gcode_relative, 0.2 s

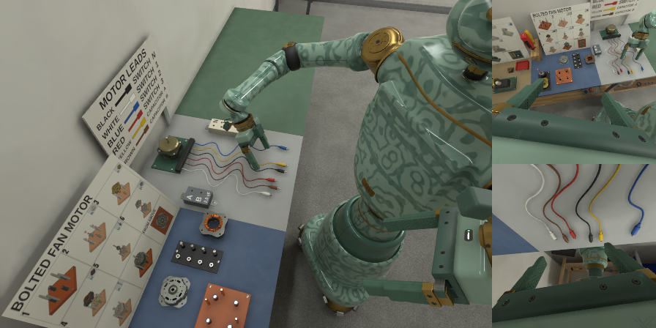R 403 -244 105, -31 46 -83, -59 -78 -21, 110. L 392 245 479, 55 -40 -73, -75 -62 -22, 110. Base. Camera 614 317 883, -15 -57 -81, -96 29 -2

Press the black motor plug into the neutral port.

T1 G91 G1 X-21.4 Y-1.1 Z0.4 A-1.6 B8.5 C-0.2 S110.0
